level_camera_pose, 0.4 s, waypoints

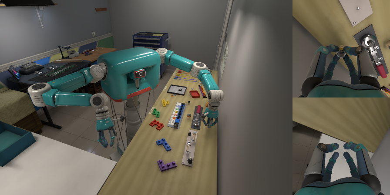R -190 578 530, 17 88 -43, -63 -24 -74, 22, tips 0 -18 123, 17 0 123, 0 17 123, -18 0 123. L 394 681 774, 0 100 -2, -98 1 20, 16, tips 0 16 122, 17 0 123, 0 -13 122, -13 0 122. Base. Camera 745, -1 52 85, 100 2 0
R453644382517588457437476426022t500500500i500500500m500500500r500500500 L599670444500600498402501520016t500500500i500500500m500500500r500500500 B500500500

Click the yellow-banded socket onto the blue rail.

R452644383517588457437476426022 L593661454510598481401512509001t500480487i470500479m500527481r528500480
